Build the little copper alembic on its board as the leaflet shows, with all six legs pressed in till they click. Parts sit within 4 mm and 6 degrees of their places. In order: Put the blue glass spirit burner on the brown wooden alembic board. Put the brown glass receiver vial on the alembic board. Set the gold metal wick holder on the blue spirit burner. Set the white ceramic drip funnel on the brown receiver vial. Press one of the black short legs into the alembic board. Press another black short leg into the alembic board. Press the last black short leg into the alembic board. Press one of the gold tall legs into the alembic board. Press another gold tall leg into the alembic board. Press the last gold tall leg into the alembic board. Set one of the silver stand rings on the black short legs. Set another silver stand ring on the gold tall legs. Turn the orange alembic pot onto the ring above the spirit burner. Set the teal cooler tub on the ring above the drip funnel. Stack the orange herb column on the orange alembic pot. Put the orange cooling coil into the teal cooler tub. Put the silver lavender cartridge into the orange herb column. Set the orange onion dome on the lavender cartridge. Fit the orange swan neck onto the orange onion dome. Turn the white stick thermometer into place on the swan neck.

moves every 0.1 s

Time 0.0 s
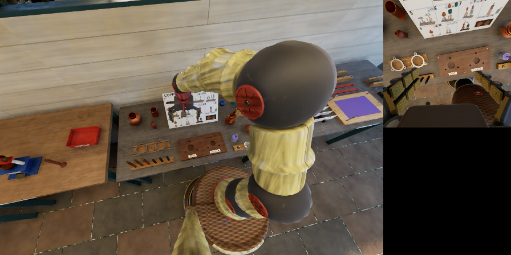C562 R493670352500600499600500506132e531534280

R501498499
B500505506
B500516520
B500529536
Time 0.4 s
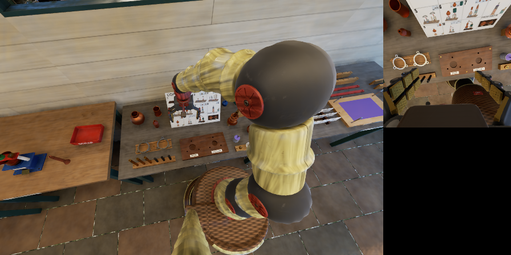C562 R492670352500600499600500506132e529534280

B500537545
B500535543
B501525531
hold
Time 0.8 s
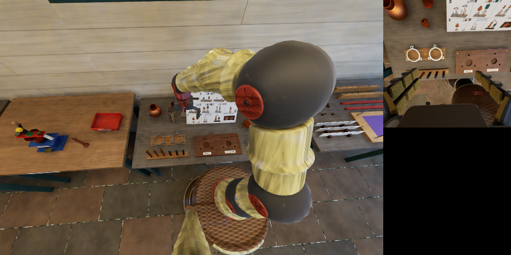C562 R495670352501600499600499506132e536534280

hold
hold
hold
hold
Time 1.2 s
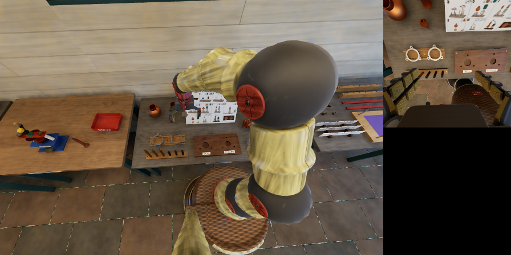C562 R493669352500600499600500506132e530534280

hold
hold
hold
hold
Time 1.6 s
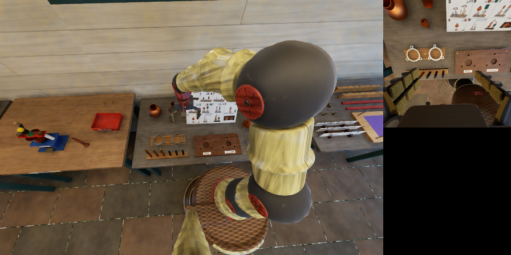C562 R493670352500600499600500506132e532534280

hold
hold
hold
R501498499e499504501
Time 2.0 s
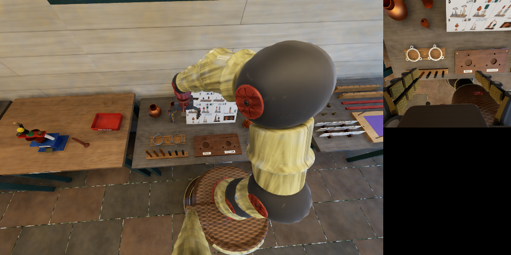C562 R493670352500600499600500506132e531534280

Re501506499
Re501509497
R501497499e502510496
Re502512496
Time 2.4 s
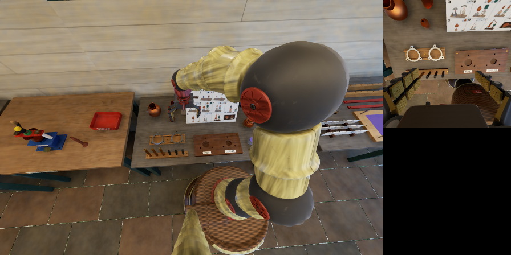C562 R493665352500600499600500506132e532532278

Re503514495
Re503516494
Re503517494
R501497499e503516494
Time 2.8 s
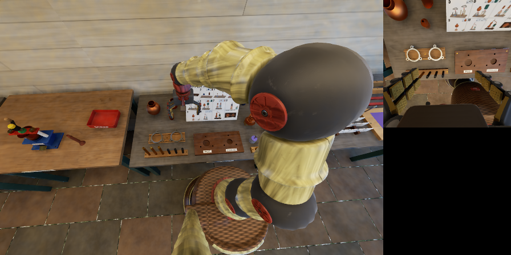C562 R493657352500600500600500506132e534531274

Re503516495
Re502516496
Re502516496
Re502516496
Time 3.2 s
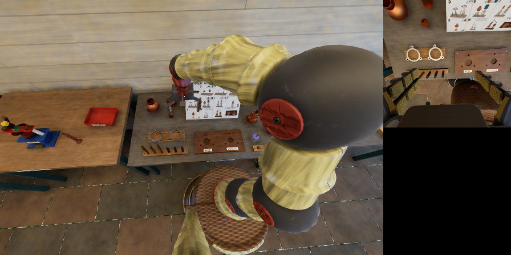C562 R493651352500600499600500506132e536530271

Re502516496
Re502516497
R502499499e501516497
Re501516497
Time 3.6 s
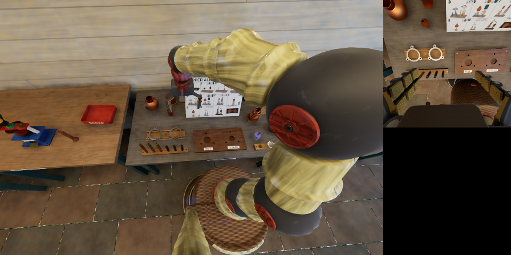C562 R493643352500600499600500506132e538528269

Re501516498
Re501515498
R501499499e501513499
Re500509500
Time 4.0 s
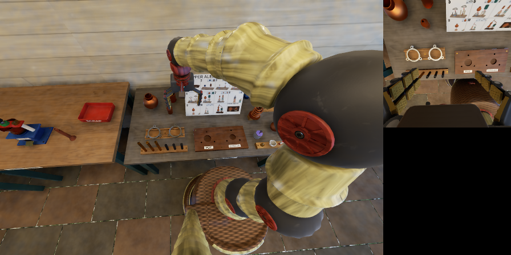C562 R493637352500600499600500506132e539528266

Re499505502
hold
hold
R503499500500500500460
R512499506500500500460
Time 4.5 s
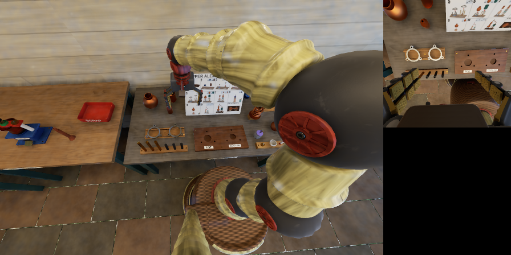C562 R494636353500600499600500506132e539528266

R523498514500500500460
R537498524
R545497530500500500460
R549497533501500500460
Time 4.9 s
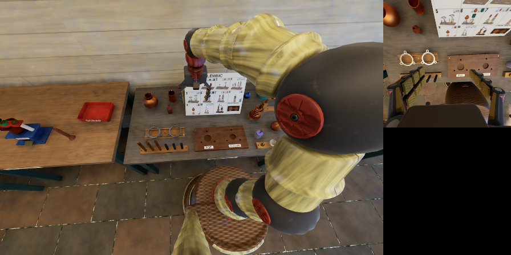C562 R508635363499600499600501506107e540529270

R550498533501500499460
R550497533501500499462
R550497532
R550497533
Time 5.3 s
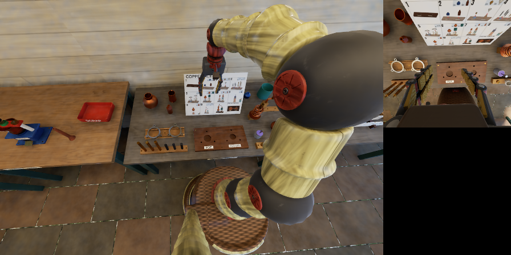C562 R526635374499600499600501506075e543530277

R551497533
R550497533
R550497533
R550498533
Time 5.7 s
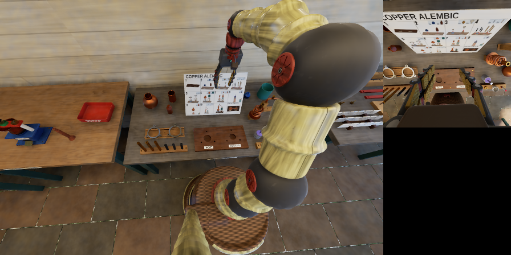C562 R548634389499600499600501506065e547533288

R550497533
R550497533
R550497533
R550498533
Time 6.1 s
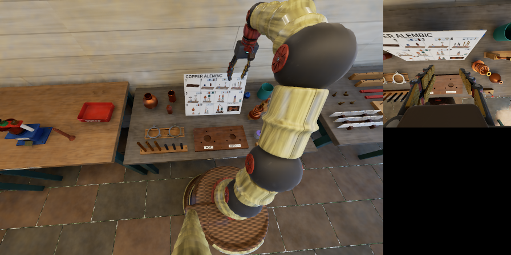C562 R568634403499600499600501506065e554539300

R549497533
R548497533
R548498533
R548500532
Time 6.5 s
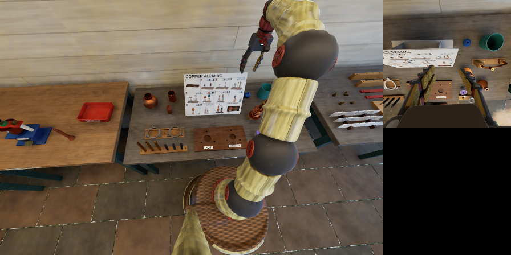C563 R585633415499600499600501506065e562548314

R548503532
R547509531
R544518530
R538530526
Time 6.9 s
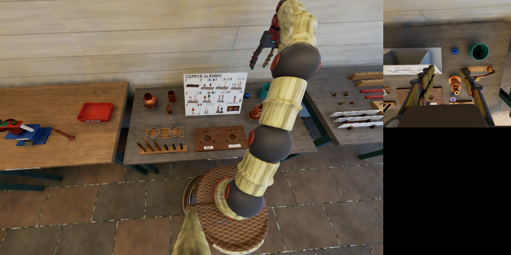C563 R607639429499600499600501506065e573563328

R531540522
R522548516
R514553510
R506556504
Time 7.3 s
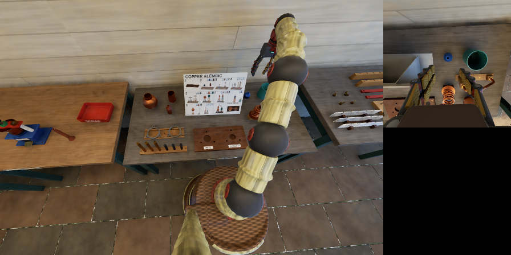C563 R616660435499600499600501506065e579577336

R501557501
R498558499
R498558499
R498555499
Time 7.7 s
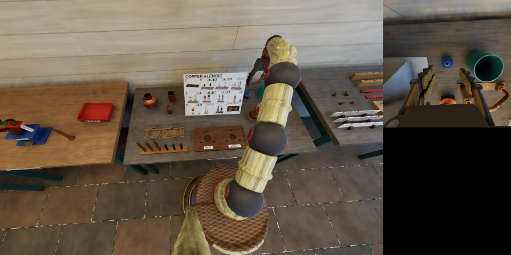C563 R617684435499600499600501506065e581585340

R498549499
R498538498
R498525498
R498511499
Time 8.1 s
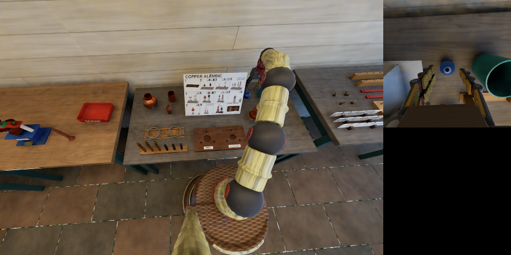C563 R616699435500600499600501506065e582592342

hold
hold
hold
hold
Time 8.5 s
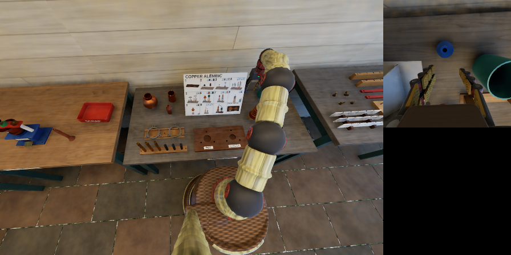C563 R616699435500600500600500506065e582592343

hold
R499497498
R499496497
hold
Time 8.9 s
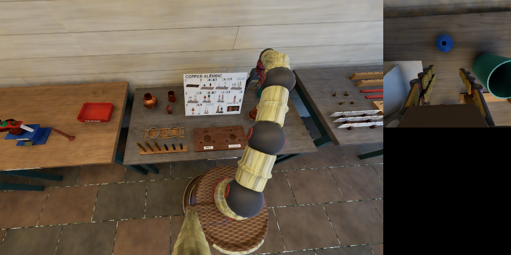C563 R616698435500600500600500506065e582592342

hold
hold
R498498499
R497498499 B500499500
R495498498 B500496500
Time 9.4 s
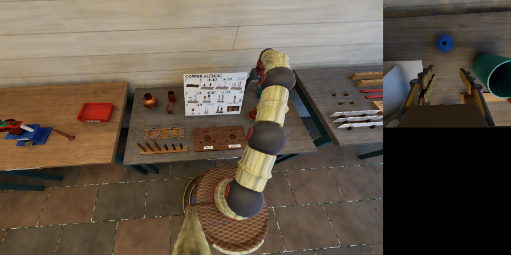C563 R616698435500600500600500506065e581591342

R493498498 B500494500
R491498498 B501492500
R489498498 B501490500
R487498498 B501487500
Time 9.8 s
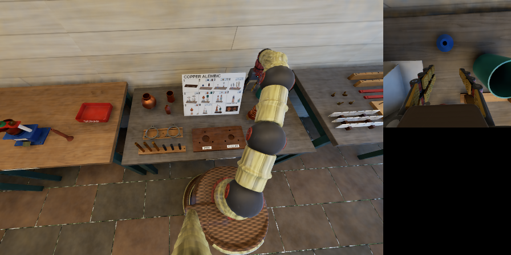C563 R613698435500600500600500506065e580590342

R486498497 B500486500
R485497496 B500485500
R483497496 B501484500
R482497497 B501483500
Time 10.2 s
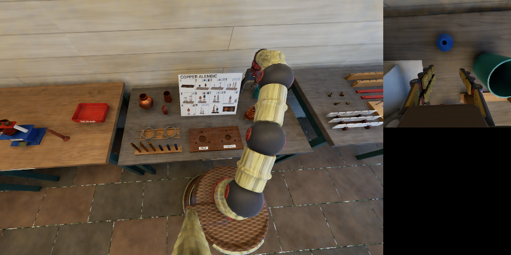C563 R607698434500600500600500506065e577587341

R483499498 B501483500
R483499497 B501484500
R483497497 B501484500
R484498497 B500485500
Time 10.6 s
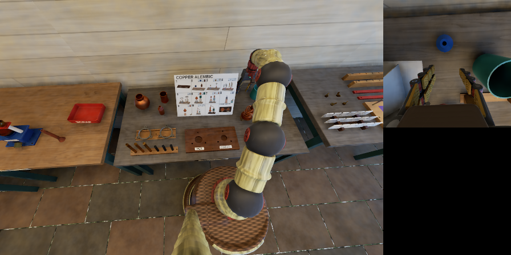C563 R600698433500600500600500506065e573585341

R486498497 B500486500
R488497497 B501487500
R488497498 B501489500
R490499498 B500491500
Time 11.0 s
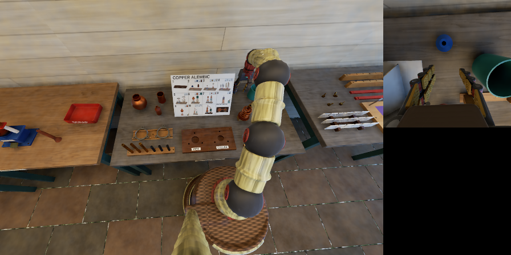C563 R595698433500600500600500506065e571583340

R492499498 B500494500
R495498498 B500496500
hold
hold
